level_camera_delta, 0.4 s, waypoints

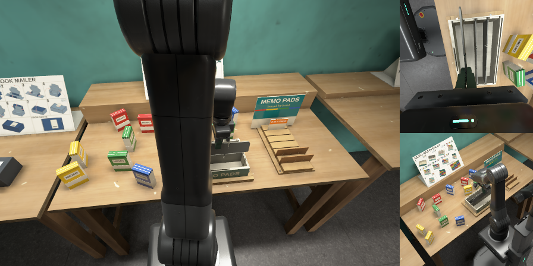R 66 520 471, 0 100 0, -11 0 99, 2. Base. Head -6 44. Camera 698, 0 70 72, 100 0 0

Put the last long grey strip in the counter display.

R500553501500500500498 B500500500 E500500
